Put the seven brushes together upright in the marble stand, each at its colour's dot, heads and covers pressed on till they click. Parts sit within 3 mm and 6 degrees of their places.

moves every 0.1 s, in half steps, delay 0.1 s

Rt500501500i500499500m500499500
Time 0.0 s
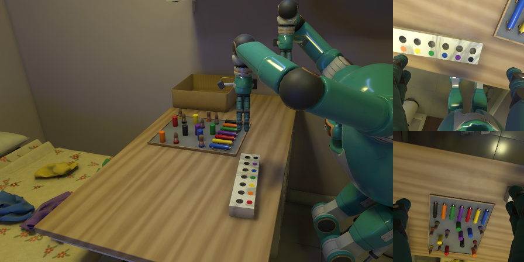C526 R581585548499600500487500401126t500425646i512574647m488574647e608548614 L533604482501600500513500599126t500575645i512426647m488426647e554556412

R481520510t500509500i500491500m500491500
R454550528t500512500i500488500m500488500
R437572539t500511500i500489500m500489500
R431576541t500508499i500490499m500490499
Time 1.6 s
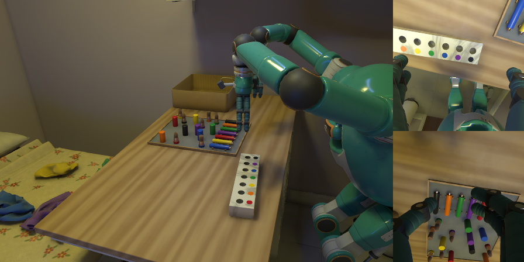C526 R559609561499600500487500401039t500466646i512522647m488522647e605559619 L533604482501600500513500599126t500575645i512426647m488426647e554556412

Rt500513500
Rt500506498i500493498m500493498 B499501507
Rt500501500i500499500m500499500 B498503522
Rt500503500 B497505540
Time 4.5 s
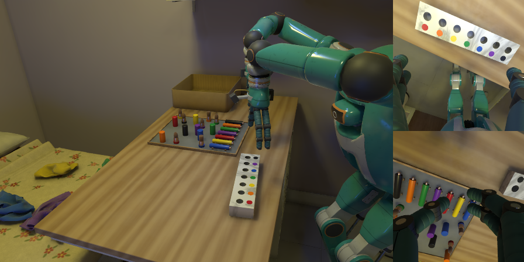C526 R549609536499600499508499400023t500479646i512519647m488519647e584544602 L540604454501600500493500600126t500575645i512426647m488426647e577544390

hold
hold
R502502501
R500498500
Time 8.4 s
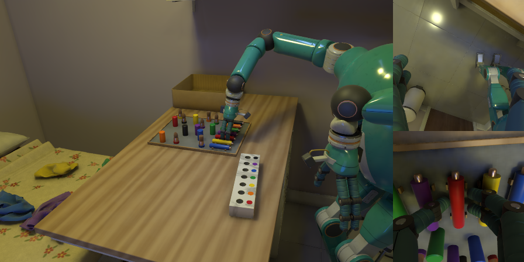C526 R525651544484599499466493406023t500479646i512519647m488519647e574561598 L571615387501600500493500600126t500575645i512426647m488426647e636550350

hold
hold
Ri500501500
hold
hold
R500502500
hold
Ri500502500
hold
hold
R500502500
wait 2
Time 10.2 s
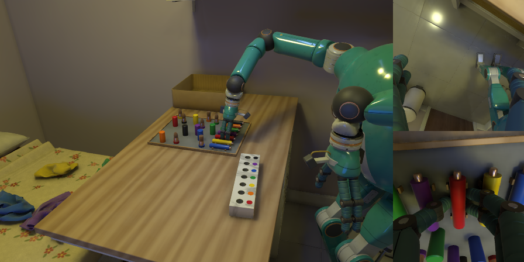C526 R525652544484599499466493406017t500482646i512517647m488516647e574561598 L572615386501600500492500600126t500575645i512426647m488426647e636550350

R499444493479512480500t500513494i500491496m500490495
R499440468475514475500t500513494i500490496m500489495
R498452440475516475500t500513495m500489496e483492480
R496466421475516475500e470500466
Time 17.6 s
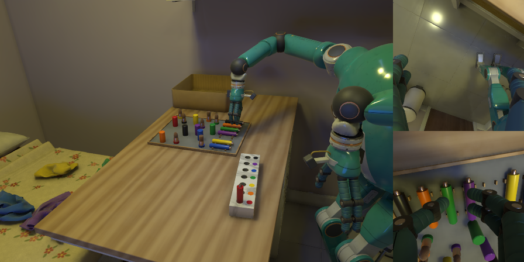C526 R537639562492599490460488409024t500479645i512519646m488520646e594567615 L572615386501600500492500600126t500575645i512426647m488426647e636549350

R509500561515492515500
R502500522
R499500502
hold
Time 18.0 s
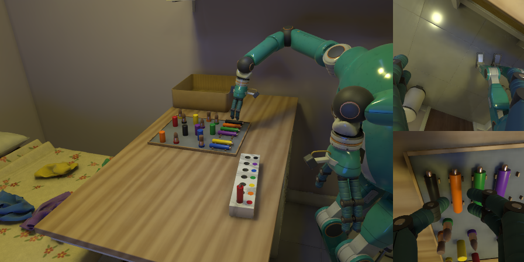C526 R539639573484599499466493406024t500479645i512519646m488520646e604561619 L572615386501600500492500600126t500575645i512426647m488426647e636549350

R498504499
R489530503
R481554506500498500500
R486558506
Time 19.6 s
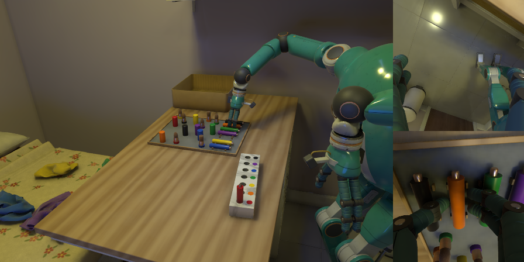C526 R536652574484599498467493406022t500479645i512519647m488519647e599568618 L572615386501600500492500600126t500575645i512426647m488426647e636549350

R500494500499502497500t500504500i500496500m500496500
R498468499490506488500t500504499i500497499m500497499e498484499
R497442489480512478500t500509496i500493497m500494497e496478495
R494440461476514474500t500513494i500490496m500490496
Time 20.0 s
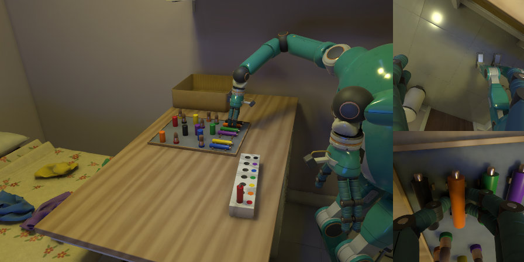C526 R536649574488599496464492407017t500482646i512516647m488515647e599566618 L572615386501600500492500600126t500575645i512426647m488426647e636550350

R492452430476514474500m500491496
R493470406476512474500t500513495i500490496m500490496
R489470397475514475500
R489474392476514474500m500490497
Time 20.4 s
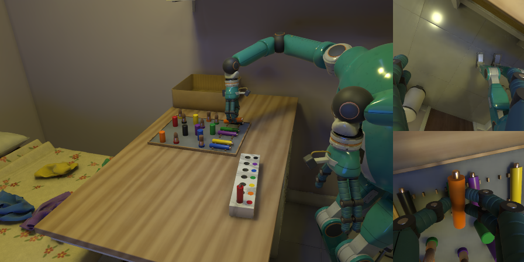C526 R535638560506597478453483413015t500483645i512515646m488515646e592568614 L572615386501600500492500600126t500575645i512426647m488426647e636549350

R489474392477514474500e440524455
R489478392477514474500e446522456
R491482393477514474500e450528453
R492486392475514475500e454534451
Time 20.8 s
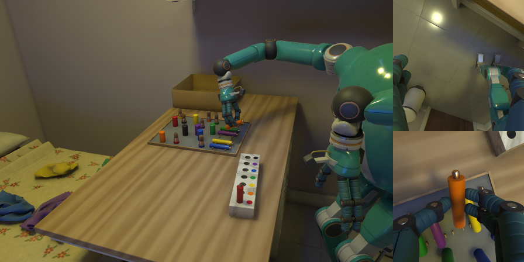C526 R533633536521589460440480423014t500483645i512515646m488514646e579574604 L572615386501600500492500600126t500575645i512426647m488426647e636549350

R489488392475514475500e457532448
R490494391477514474500
R490492391476514476500
R492492392476514476500
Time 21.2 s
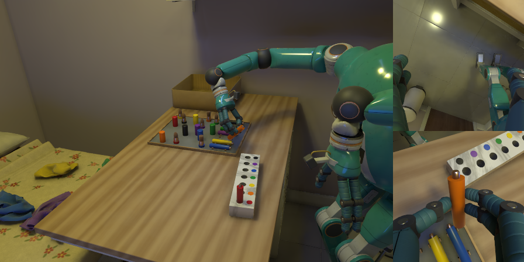C526 R531630512532575443429480433014t500483645i512515646m488514646e569581593 L572615386501600500492500600126t500575645i512426647m488426647e636549350

R492494392476514474500e471538439
R492496392475514475500
R491498393476514476500
R492502392477514474500
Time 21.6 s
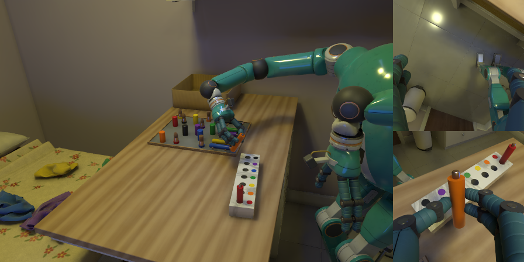C526 R529628488539557427419484444014t500483645i512515646m488514646e563590579 L572615386501600500492500600126t500575645i512426647m488426647e636549350

R492506390477516474500e489546426
R492510390476516476500e493546424
R492510392476514476500e501554417
R494510391477514474500e508560407
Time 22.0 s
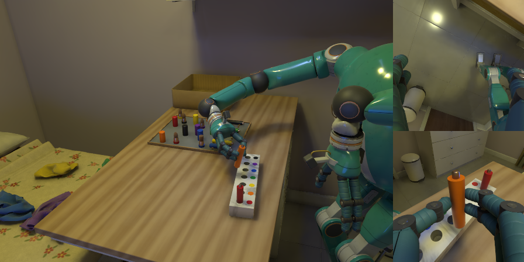C526 R527628460539532414410493457014t500483645i512515646m488514646e560603557 L572615386501600500492500600126t500575645i512426647m488426647e636550350

R495508398478514477500e515552406
R497508437485510485500e513532441
R498504478e506512480
hold
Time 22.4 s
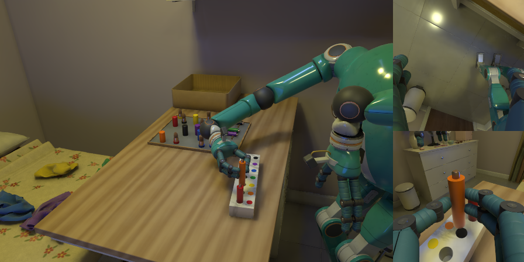C526 R526630443535515408407501464014t500483645i512515646m488514646e562611544 L572615386501600500492500600126t500575645i512426647m488426647e636549350

hold
hold
hold
R502512501502500501500
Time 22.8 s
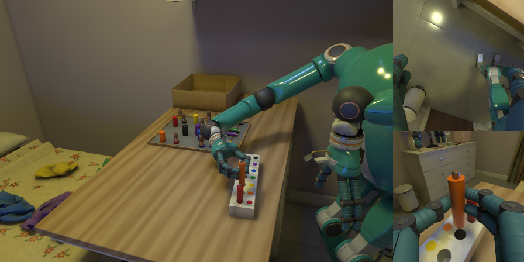C526 R526630443535515408406500465014t500483645i512515646m488514646e562611544 L572615386501600500492500600126t500575645i512426647m488426647e636549350

R501526503503500504500
R500530500503500504500
R500526500
R500526500
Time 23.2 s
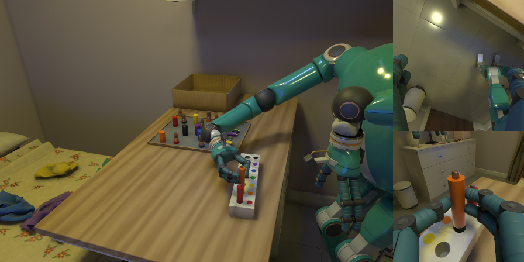C526 R526635443535518408406499465014t500483645i512515646m488514646e563612543 L572615386501600500492500600126t500575645i512426647m488426647e636549350

R500528500
R500528500
R500528500
R501518498
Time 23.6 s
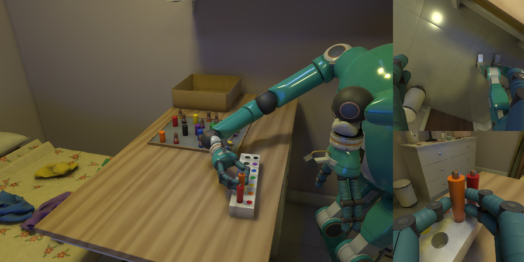C526 R526641443535518408406499465014t500483645i512515646m488514646e564614541 L572615386501600500492500600126t500575645i512426647m488426647e636549350

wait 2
Rt500510496i500492497m500493497
R500502500t500503499i500497499m500497499
Rt500499500i500501500m500501500
Rt500498500i500502500m500502500
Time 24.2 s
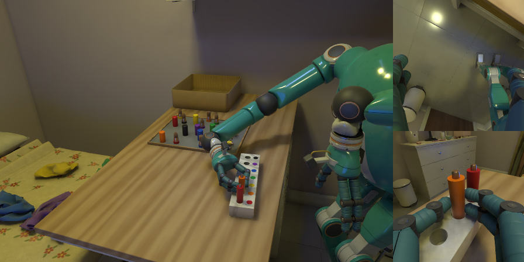C526 R526642443535518408406499465016t500482645i512515646m488515646e564614539 L572615386501600500492500600126t500575645i512426647m488426647e636549350

Rt500497500i500503500m500503500
Rt500497500i500503500m500503500
Ri500503500m500503500
Rt500499500i500503500m500504500
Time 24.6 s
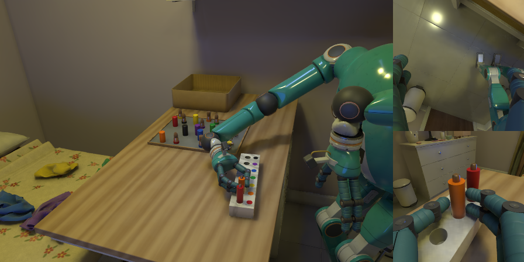C526 R526642443535518408406499465021t500479645i512518646m488518646e564614539 L572615386501600500492500600126t500575645i512426647m488426647e636549350

hold
hold
Rt500499500i500501500
hold
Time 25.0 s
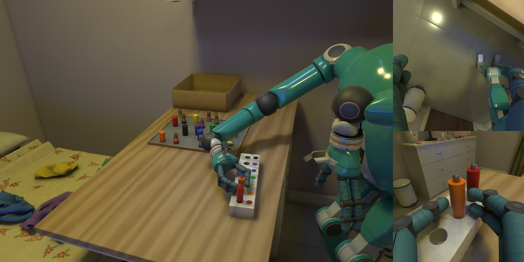C526 R526642443535518408406499465026t500478645i512521646m488521647e564614539 L572615386501600500492500600126t500575645i512426647m488426647e636549350

hold
R490480528513500505500t500501500i500499500m500498500
R482464556526498511500t500503499i500497499m500497499
R486468569526492518500t500502500i500499500m500498500
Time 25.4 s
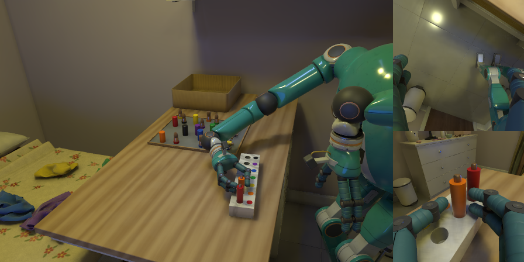C526 R525641445535522409407499464026t500478645i512521647m488521647e564613542 L572615386501600500492500600126t500575645i512426647m488426647e636549350

R495486570525488522500t500504499i500497499m500497499e482450556
R499496567525486525500t500500501i500500501m500500501e485452551
R499498567524484526500t500503499i500497499m500497499e489456546
R500502568523482526500t500498501i500501501m500501501e494462542
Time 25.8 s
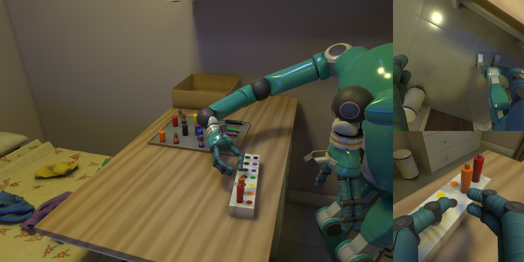C526 R523637460535544418410492457021t500481645i512519646m488518646e560603556 L572615386501600500492500600126t500575645i512426647m488426647e636549350

R500498568523482526500m500501500
R501498566524484524500t500498501
R501500566524484524500
R501500566524484526500
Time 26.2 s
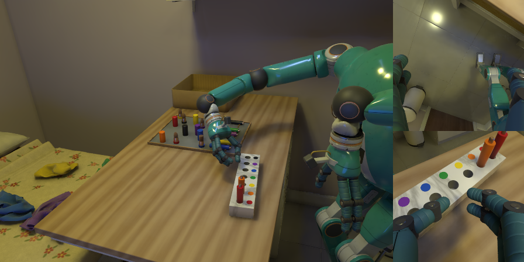C526 R523638476534564432419484444023t500480645i512519647m488519646e559594565 L572615386501600500492500600126t500575645i512426647m488426647e636549350

R501500566524484526500
R501500566524484524500e505458537
R501500566524484524500
R501500566523484526500
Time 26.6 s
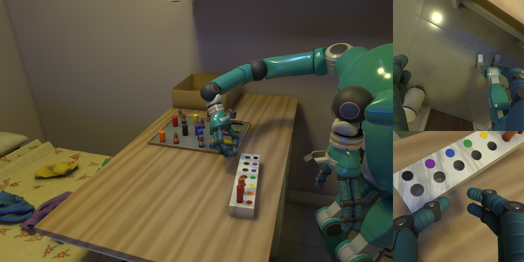C526 R524638490527581448429480432023t500479645i512519647m488519646e560586574 L572615386501600500492500600126t500575645i512426647m488426647e636549350

R503500567523484526500
R503500567524484524500
R501500566525484525500
R501502566525484525500
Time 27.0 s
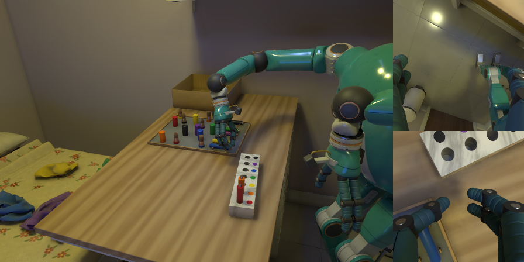C526 R524639506515593466442480421023t500479645i512519647m488519646e563579582 L572615386501600500492500600126t500575645i512426647m488426647e636549350

R502502564524484524500
R503502567523484526500e522470536
R503502567524484526500
R503502567524484524500
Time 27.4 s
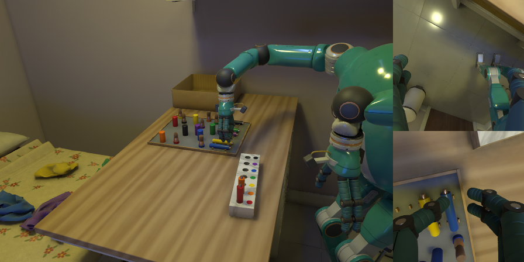C526 R524639523497599486457486411023t500479645i512519647m488519646e568572592 L572615386501600500492500600126t500575645i512426647m488426647e636550350

R503502563522486523500
R502502539515492515500
hold
hold
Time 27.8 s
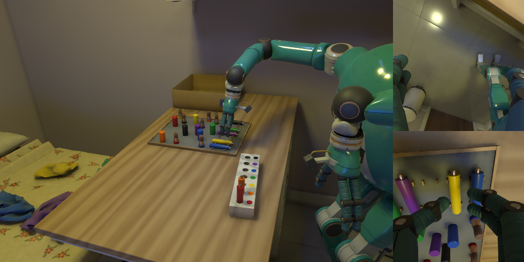C526 R524640533484599498466493406023t500479645i512519647m488519646e572570597 L572615386501600500492500600126t500575645i512426647m488426647e636550350

hold
R489530503
R481556506500502500500
R486560506
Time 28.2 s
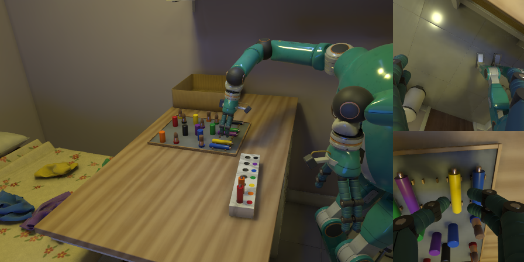C526 R523642533484599499466493406023t500479645i512519647m488519646e571571596 L572615386501600500492500600126t500575645i512426647m488426647e636550350

R492544503
R497524501
hold
Ri500502500
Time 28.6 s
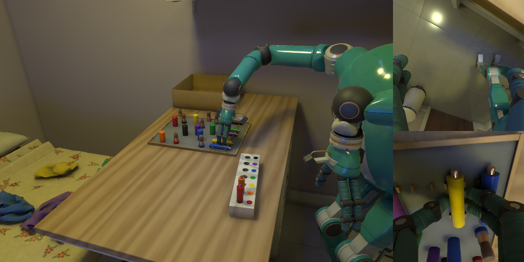C526 R521651534484599499465493406022t500479645i512518646m488519646e570576595 L572615386501600500492500600126t500575645i512426647m488426647e636550350

Ri500503500
R501502498
Rt500504500i500498501m500496500
R499500497t500505500i500497501
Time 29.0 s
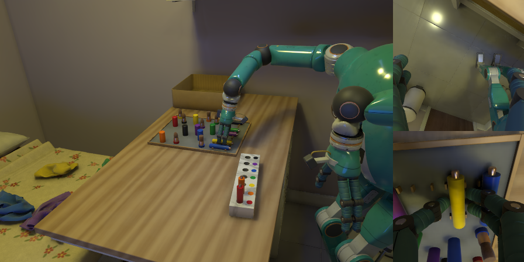C526 R521652534484599499465493406022t500479645i512517646m488519646e570576595 L572615386501600500492500600126t500575645i512426647m488426647e636550350

Rt500505500m500496500
R498500499t500502499i500499500m500499500
R498496499498500499500t500508497i500496498m500496498
R499470497490504488500t500513495i500492497m500492497
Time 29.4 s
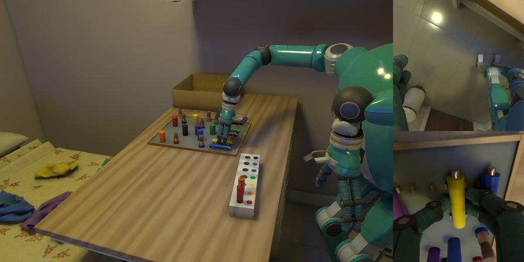C526 R521652534484599499465493406017t500482646i512516647m488516646e570576595 L572615386501600500492500600126t500575645i512426647m488426647e636550350

R499442493482510479500t500514494i500490496m500491496
R500440478477512474500t500514495i500489496m500490497e495478493
R503454461476512474500t500513495
R502466445476512472500
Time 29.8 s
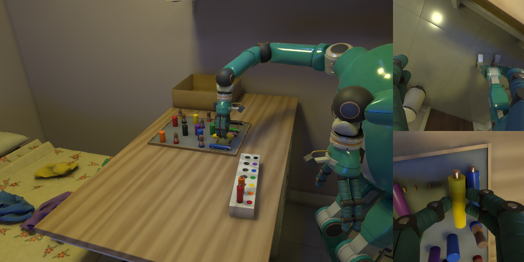C526 R521641531499599486458487410014t500484645i512515646m488515646e570573595 L572615386501600500492500600126t500575645i512426647m488426647e636550350

R503474438476512472500
R504474437477512474500
R504476437477512474500
R505480435477512474500
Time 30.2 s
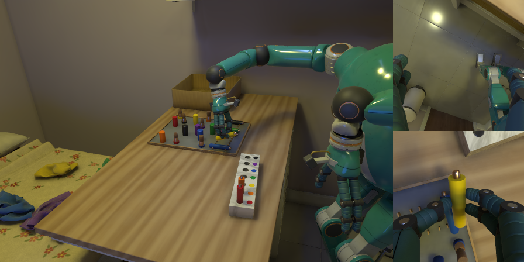C526 R522635517517594469446482418014t500484645i512515646m488515646e566575589 L572615386501600500492500600126t500575645i512426647m488426647e636549350

R505484435477512474500
R505486435478512473500e483520464
R505488435478512473500e485520465
R503488434477512474500e486526466
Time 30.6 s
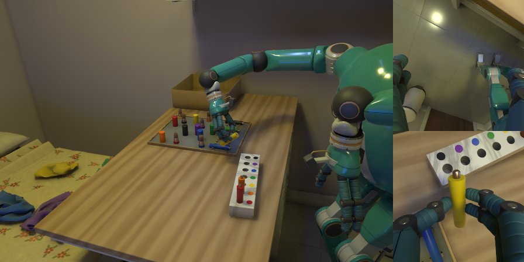C526 R524631500533580450434481427014t500484645i512515646m488515646e561581579 L572615386501600500492500600126t500575645i512426647m488426647e636549350

R504492432477514474500e489532465
R504492432476514474500e492534464
R506494433476512474500e494534465
R506498433477512474500
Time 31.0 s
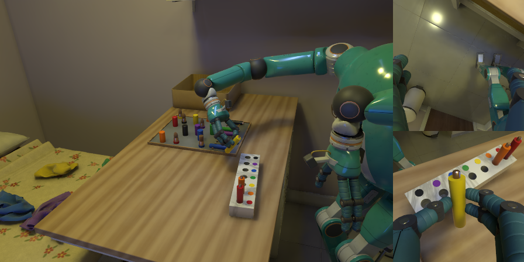C526 R525629485542562434424484437014t500484645i512515646m488515646e559588571 L572615386501600500492500600126t500575645i512426647m488426647e636549350

R506498433477512474500
R506502433478512473500
R507504431478514473500
R507506431477514474500
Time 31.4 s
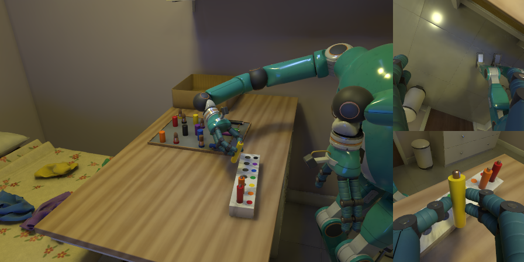C526 R527628472546544423417490445014t500484645i512515646m488515646e558595564 L572615386501600500492500600126t500575645i512426647m488426647e636549350

R507510431477512474500
R507510431477512474500
R507510436479512475500e519556451
R504506462488508485500e517540468
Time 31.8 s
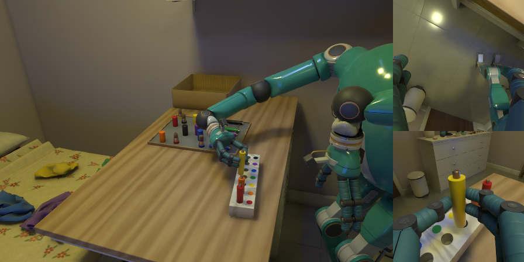C526 R528629457544521413411498454014t500484645i512515646m488515646e560605554 L572615386501600500492500600126t500575645i512426647m488426647e636549350

R502502488e507516490
Re502502501
hold
R500500500
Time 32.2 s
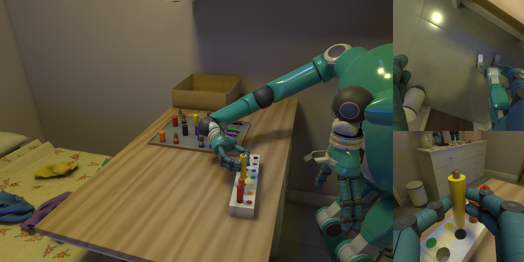C526 R528630454543516411410501457014t500484645i512515646m488515646e562611550 L572615386501600500492500600126t500575645i512426647m488426647e636549350

R500504500
R499514502501500503500
R499524502
R502528501502500501500
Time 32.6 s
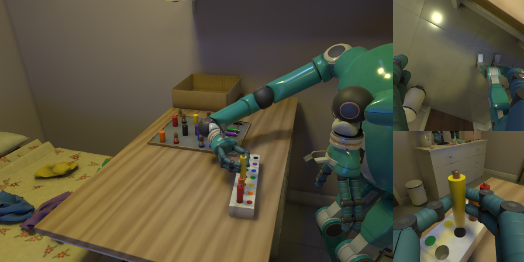C526 R528632454543517411410500457014t500484645i512515646m488515646e563611549 L572615386501600500492500600126t500575645i512426647m488426647e636549350

R502528501502500501500
R500528500i500488496m500489496
R500528500
R500528500
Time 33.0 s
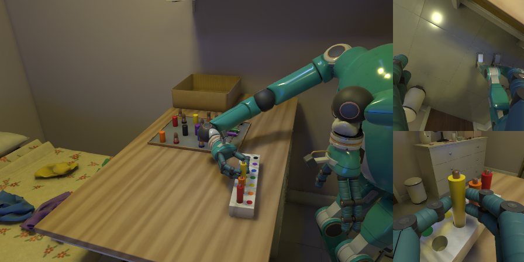C526 R528639454543518411410500457014t500484645i512515647m488515646e564614547 L572615386501600500492500600126t500575645i512426647m488426647e636549350

R500526500
R501516498
R500506500
hold
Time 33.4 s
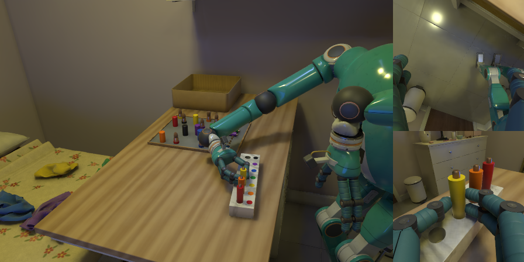C526 R528642454543518411410500457014t500484645i512515647m488515646e564615545 L572615386501600500492500600126t500575645i512426647m488426647e636549350

hold
Rt500509497i500491497m500492497
R500502500t500503499i500497499m500497499
Rt500499500i500501500m500501500
Rt500498500i500502500m500502500
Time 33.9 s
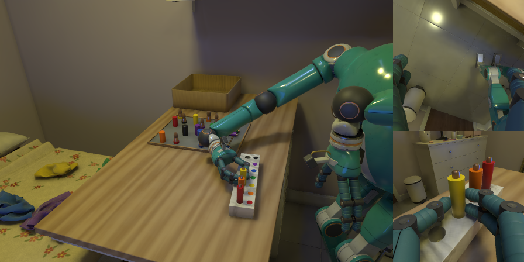C526 R528643454543518411410500457016t500483646i512515647m488515646e564615545 L572615386501600500492500600126t500575645i512426647m488426647e636549350

Rt500497500i500503500m500504500
Rt500497500i500504500m500504500
Ri500504500
Rt500498500m500502500
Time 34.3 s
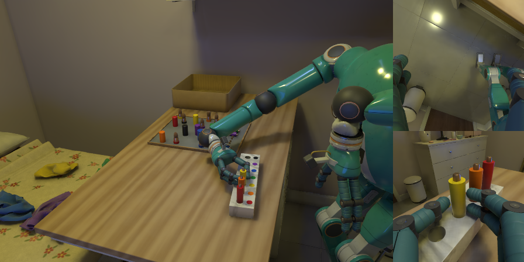C526 R528643454543518411410500457023t500479646i512519647m488519646e564615545 L572615386501600500492500600126t500575645i512426647m488426647e636549350

hold
Rm500501500
hold
hold
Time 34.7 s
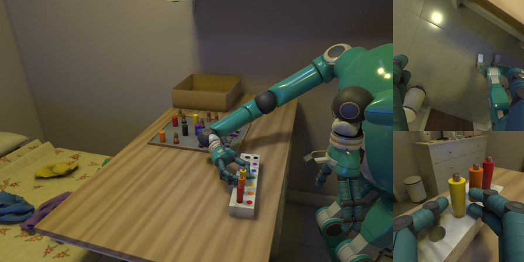C526 R528643454543518411410500457026t500478646i512521647m488521646e564615545 L572615386501600500492500600126t500575645i512426647m488426647e636549350

hold
hold
hold
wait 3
R489480526512500507500t500501500i500499500e486474535
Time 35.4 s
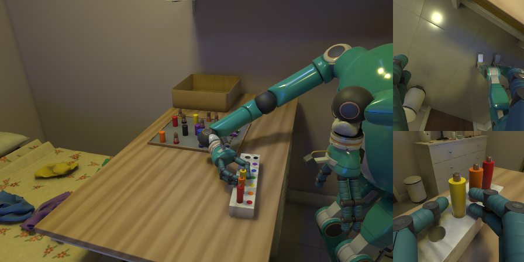C526 R528643454543518411410500457026t500478646i512521647m488521646e564615545 L572615386501600500492500600126t500575645i512426647m488426647e636549350

R479462552524498515500t500505499i500496499m500497500
R484468573526494520500t500501500i500499500m500500501
R500488581524490524500m500499500
R505496584523486526500
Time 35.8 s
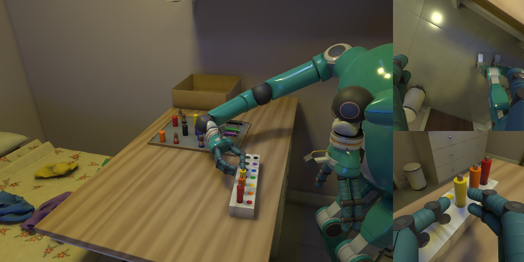C526 R526638463542533415411497455022t500481645i512519646m488520647e561607555 L572615386501600500492500600126t500575645i512426647m488426647e636549350

R508498583523486526500e500458565
R508498583523486526500
R508498583523484526500
R508500583523484526500
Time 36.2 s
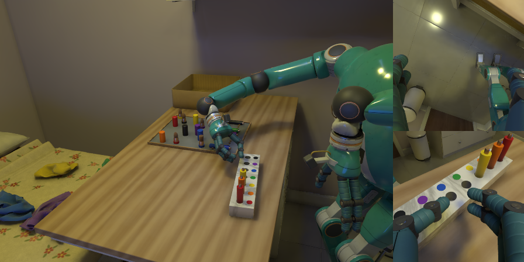C526 R527638482541555427417489445023t500479646i512520647m488519647e562599571 L572615386501600500492500600126t500575645i512426647m488426647e636549350

R508500583523486526500
R508500583523486526500
R508500583521484525500e519458553
R509500582521484525500
